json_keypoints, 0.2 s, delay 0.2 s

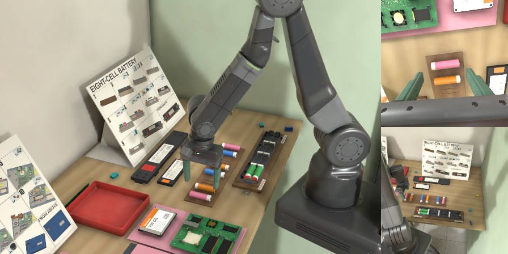R 371 196 68, 0 -1 -100, 97 25 0, 79. Base. Camera -291 1043 842, 56 -67 -49, -77 -64 -1
{"arm": {"points": [370.3, 196.6, 187.9, 322.5, 183.6, 67.9, 418.5, 208.3, 68.0]}, "base": [0.0, 0.0, 0.000]}

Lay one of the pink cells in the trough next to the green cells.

{"arm": {"points": [372.4, 202.3, 184.1, 325.1, 187.6, 64.1, 420.1, 215.9, 64.1]}}
